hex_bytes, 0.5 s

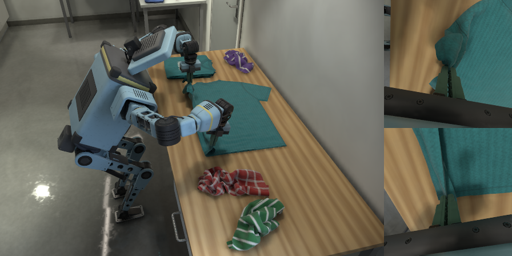R 105 1047 1147, -19 98 -4, 96 20 21, 2. L -10 966 1593, -2 100 -1, 96 3 29, 4. Base. Camera 1893, 0 64 77, 100 0 0

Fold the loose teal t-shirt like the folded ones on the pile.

7F892F7C48A87EB803F717CEAE17FD81D8049ABF72800800800
